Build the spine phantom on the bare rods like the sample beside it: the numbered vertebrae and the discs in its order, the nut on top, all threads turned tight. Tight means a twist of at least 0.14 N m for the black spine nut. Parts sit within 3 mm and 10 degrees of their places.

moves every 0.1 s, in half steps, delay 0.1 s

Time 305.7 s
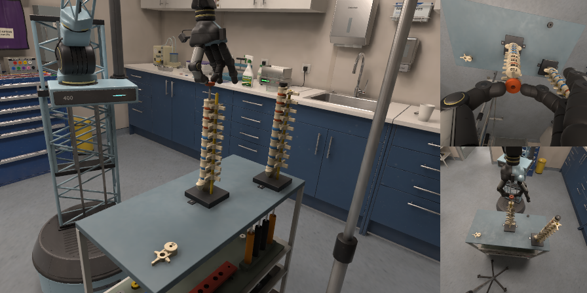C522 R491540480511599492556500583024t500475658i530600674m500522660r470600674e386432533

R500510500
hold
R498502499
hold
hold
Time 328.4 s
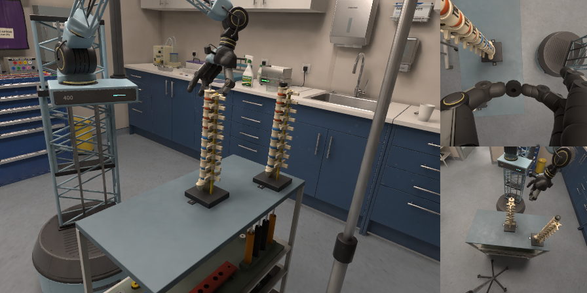C522 R493551520475594475431500572025t500475658i530595676m500523659r470595677e405442531

R497382444509498492500
R496386436513498487500e437474486
R495396425518498483500
R498410409521500480500
R496436394522500478500
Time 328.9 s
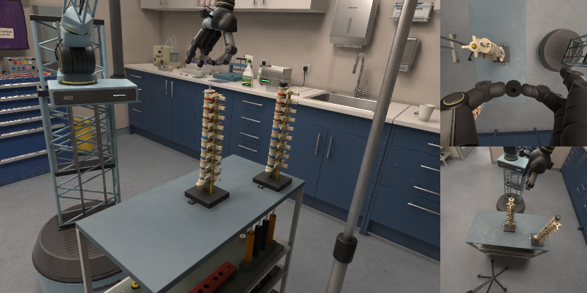C522 R493524503487598487430500571025t500475658i530595676m500523659r470595677e389436528

R493468384519500479500
R493506393516500482500
R495538418512500489500
R498548453506500494500
R499542483
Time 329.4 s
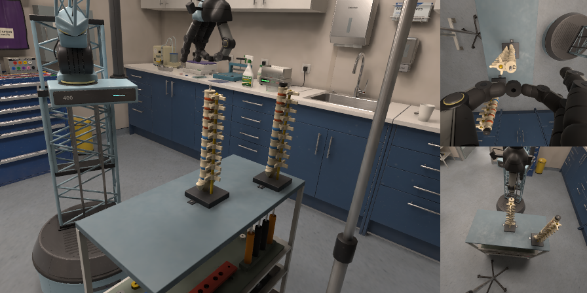C522 R491526481499600501430499571025t500475658i530595676m500523659r470595677e383441515

R499524497
R498510499
hold
hold
hold
R500510500
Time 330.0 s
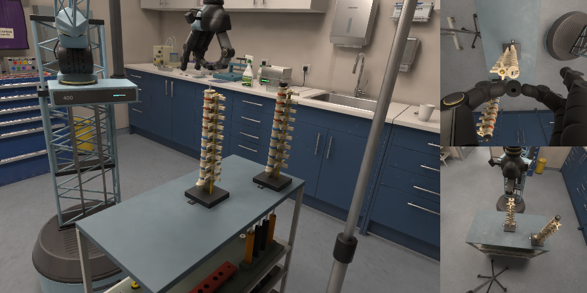C522 R491529480500600500430500571025t500475658i530595676m500523659r470595677e383442514

R500522500
R500536500
R501540498
R501536498
R498524499
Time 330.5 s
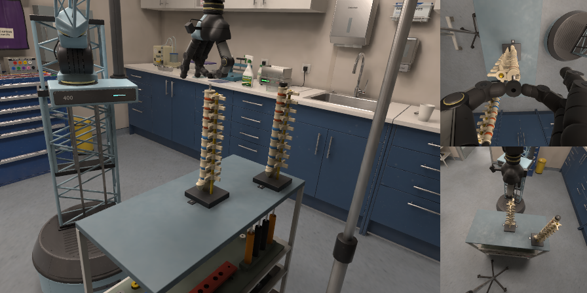C522 R492537480499600500430500571025t500475658i530595676m500523659r470595677e384444512

R499510502
R500502500501500498500
hold
hold
hold
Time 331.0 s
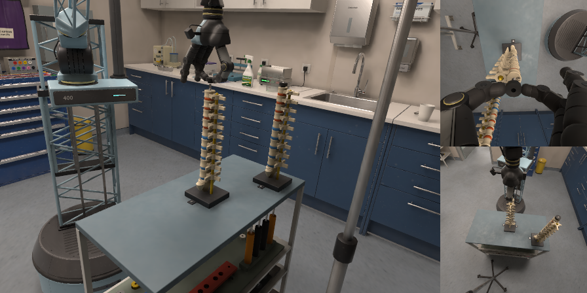C522 R491539480500600500430500571025t500475658i530595676m500523659r470595677e384444512

R499504502
R498508499
R498510499
R500510500
R500510500
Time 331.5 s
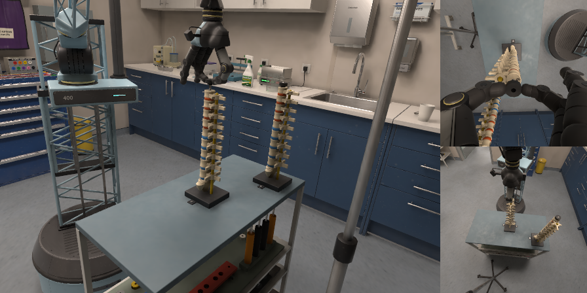C522 R491541480500600501430500571025t500475658i530595676m500523659r470595677e384444511

R500510500
R500508500
R500508500
R500506500
R500504500
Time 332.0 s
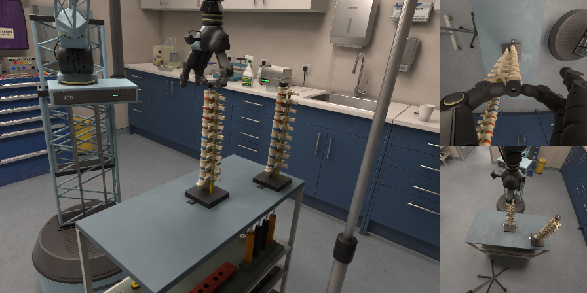C522 R491543480500600501430500571025t500475657i530595676m500523660r470595677e384445511

R500504500
R500506500
R500500500
hold
hold
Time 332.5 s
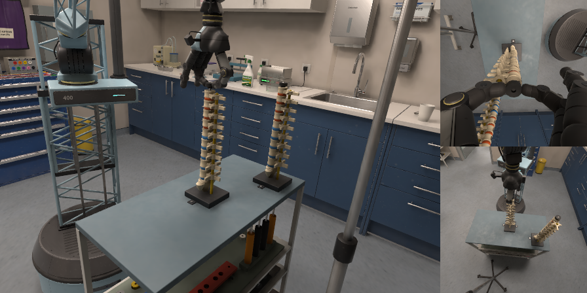C522 R492543480500600500430500571025t500475657i530595676m500523659r470595677e384445511

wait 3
R500500500500504500500
R500500500500522500500t500505498i500501500m500490496r500501499
R499500502499546502500t500506498m500488495r500500499
R499500502499570502500t500507498
R499502502497586501500i500499500
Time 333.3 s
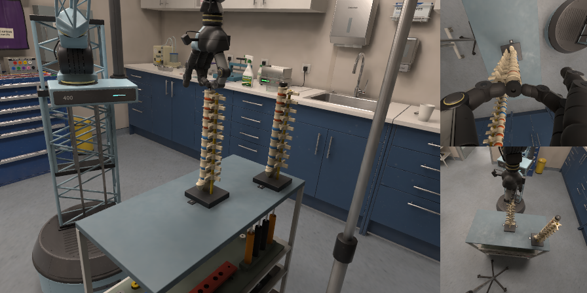C522 R491543480500600500454500589024t500475657i530596676m500522659r470595676e386443514

R499500502497592501500
R501500503499594502500
R501502503499594502500
R499500502500594500500
R501502503500594500500
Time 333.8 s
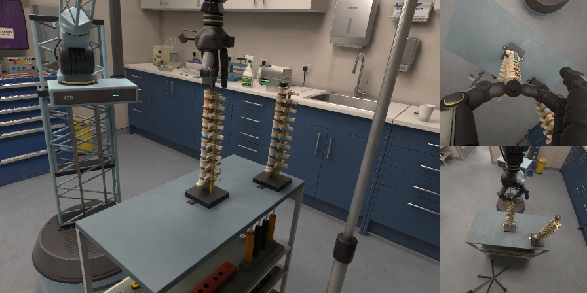C522 R491543480499600499535501594024t500475658i530595676m500522659r470595676e390440522

R502502501500596500500
R502500501500596500500
R502500501500594500500
R502502501500594500500
R503502499500594500500
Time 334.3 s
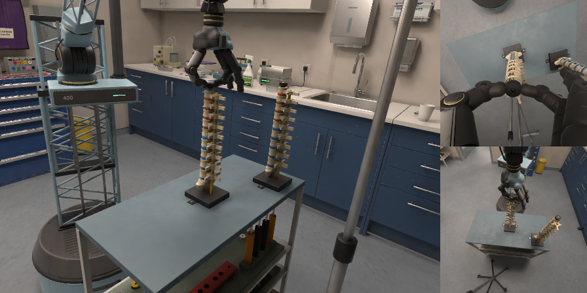C522 R492543480499600499593501536024t500475658i530595676m500522659r470595676e394438529

R501502498500594500500
R501502498500594500500
R501502498500594500500
R501502498500594500500
R501502498499594502500
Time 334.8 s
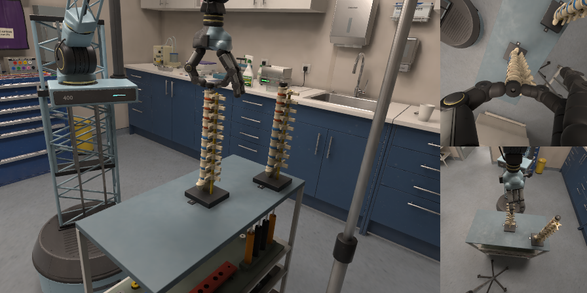C522 R492543480500600500589500454024t500475658i530595676m500522659r470595676e398437535

R501502498499596502500
R501502498498596499500
R499502497498594499500
R499502497500594500500
R499502497500594500500
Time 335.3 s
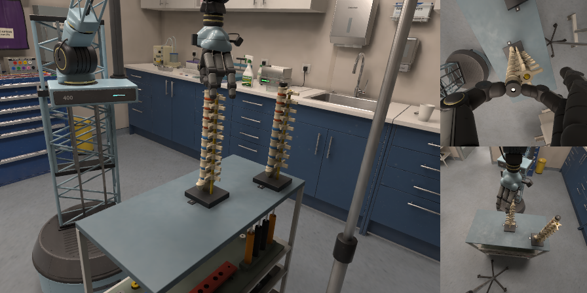C522 R491543480499600499524500403024t500475658i530595676m500522659r470595676e402436541

R497502497500594500500
R497502497500594500500
R497502497500594500500
R496502499498596499500
R496502499499596502500
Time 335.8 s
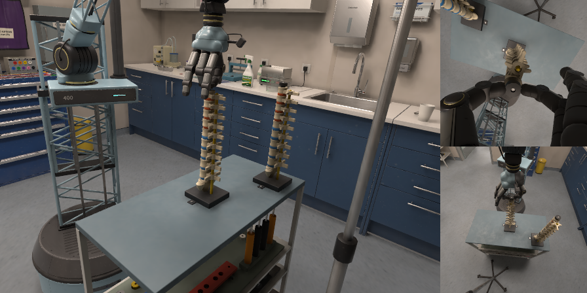C522 R491543480500600500443500418024t500475658i530595676m500522659r470595676e405436546

R496502499500594500500
R496502499500594500500
R496500501500594500500
R498502499499594502500
R497502501499594502500e513502517
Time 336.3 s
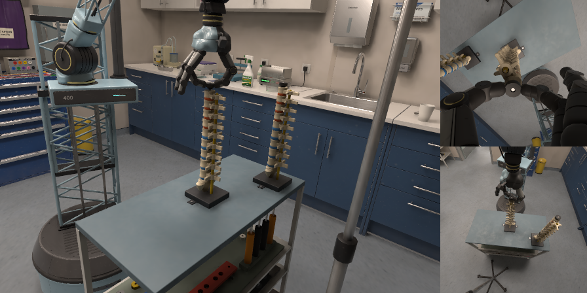C522 R491543480500600500401500488024t500474658i530595676m500522659r470595676e409437552

R497502501500596500500
R497502501500588500500
R497502501500574500500
R497502501499552502500
R496502501500526500500
